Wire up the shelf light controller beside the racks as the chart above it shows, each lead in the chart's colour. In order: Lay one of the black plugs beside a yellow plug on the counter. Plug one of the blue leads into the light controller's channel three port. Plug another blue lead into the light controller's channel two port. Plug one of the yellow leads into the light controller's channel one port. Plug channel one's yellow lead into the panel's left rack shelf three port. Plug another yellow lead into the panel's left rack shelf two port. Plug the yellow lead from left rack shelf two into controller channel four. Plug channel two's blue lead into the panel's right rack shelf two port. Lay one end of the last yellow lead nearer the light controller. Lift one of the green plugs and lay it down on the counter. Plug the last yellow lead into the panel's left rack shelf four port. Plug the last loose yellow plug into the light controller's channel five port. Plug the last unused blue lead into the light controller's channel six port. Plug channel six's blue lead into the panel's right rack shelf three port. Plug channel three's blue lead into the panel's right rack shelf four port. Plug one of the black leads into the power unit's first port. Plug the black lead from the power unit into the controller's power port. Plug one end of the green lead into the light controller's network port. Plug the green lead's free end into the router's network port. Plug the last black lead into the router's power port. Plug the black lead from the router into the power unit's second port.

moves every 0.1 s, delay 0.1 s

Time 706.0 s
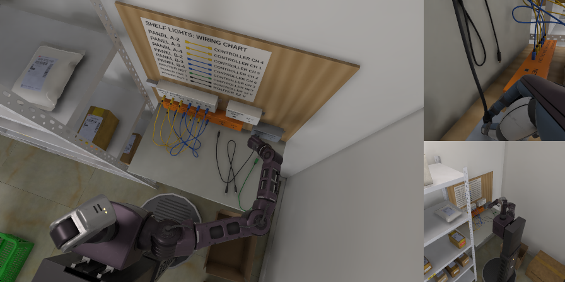C570 R555755341538568562408521534001t511529605i515547607m505537554r492536547l481535543e535709248

Rt502522492i503479491
Rt503521492
hold
Rt503525490i504476489
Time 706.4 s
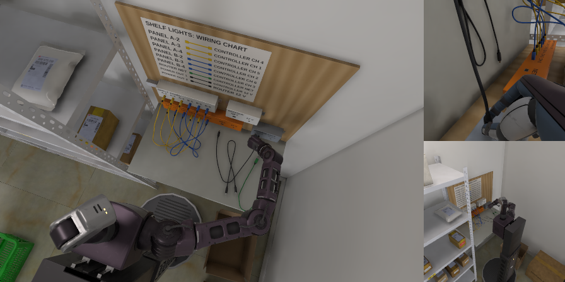C570 R555755341538568562408521534001t511529605i513547606m505538553r492536547l481535543e535709248

R499500503500499500500t503525489i505476488
R499501503500498500500
R499501504500498500500
R500500504500497500500
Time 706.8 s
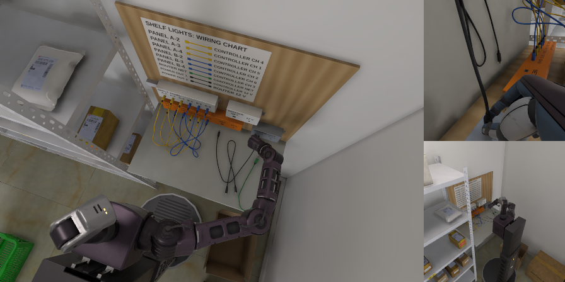C570 R555755342537568563408520532001t511529605i514547606m505538553r492536547l481535543e535709249

R500500506500496500500t503525490
R501500507499495500500
R501500508499495500500
R502500509499495500500
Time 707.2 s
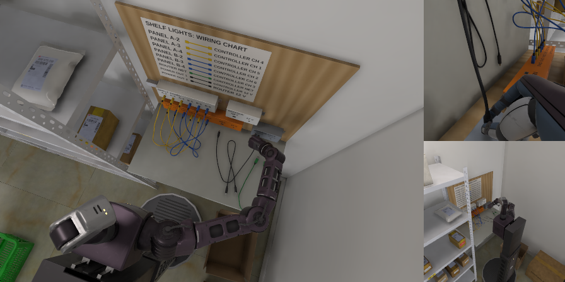C570 R556755342534569564406521527001t512529605i513547606m505538553r492536547l481535543e535710251

R502500510499496500500
R503500511500496500500
R503500512500496500500
R502501510500497500500t499525489i505475488
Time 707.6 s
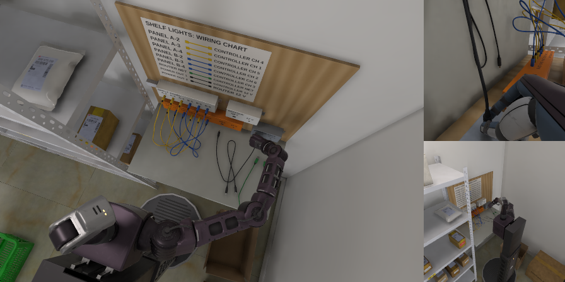C570 R556755344529570565404520521001t514530605i513548606m505538553r492536547l481535543e533710256

Rt501524490
R500501508501503499500
R498501505502509499500
R497502501503514499500e507497478
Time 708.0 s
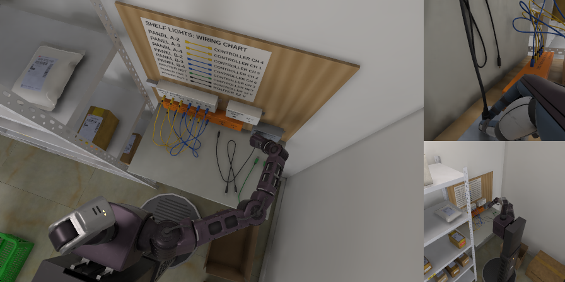C570 R556755344530570565405521522000t516530605i513548606m505538553r492536547l481535543e533710258

R495503499503515499500
R495502498503511499500
hold
R498500500501502500500
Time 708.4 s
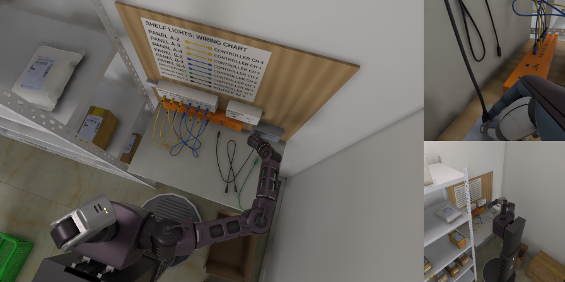C570 R555755343542567561410521539001t513529605i513547606m505538553r492536547l481535543e535709249

R498500500
Rt504525489
Rt503520492i504481492
Rt501507498i501493498
Rt500499500i500501500
Rt500497500i500503500
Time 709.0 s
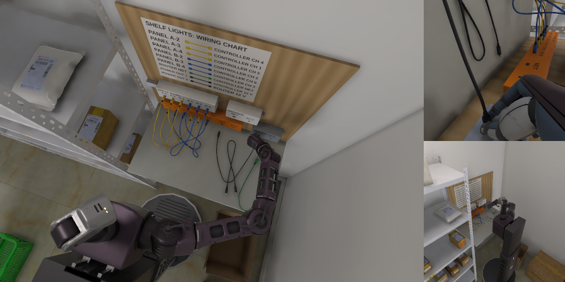C570 R555755343542567561411521540002t513528605i513548606m505538553r492536547l481535543e535709248

Rt500496500i499505500
Rt500492499i499511499m500498503r500500501l500500502
Ri499508499m500499503r500498505l500499503
Rt500498499i500505499m500500505r500499504l501498505
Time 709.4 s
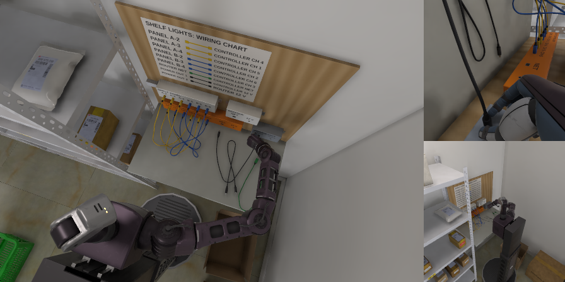C570 R555755343542567561410520540011t512522605i513555606m505537554r492536548l481535544e535709248

Ri500501500m500500503
Rt500502500i500499500m500498504r500500502l500500502
R499498499m500499504l500500501
R497494497t500501500m500500504r500500502l500500501
R494488494m500500502r500500502
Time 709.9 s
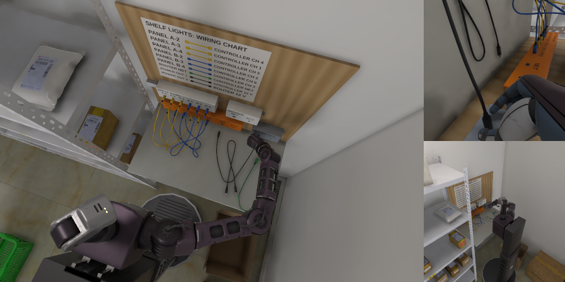C570 R555755343542567561410520540012t512521604i513557605m505536560r492534552l482533548e535709248

R489482489500499501500m500501501l500500501
R482479486500497503500l501500501
R466482486501496505500r500500501
R450489490501495506500
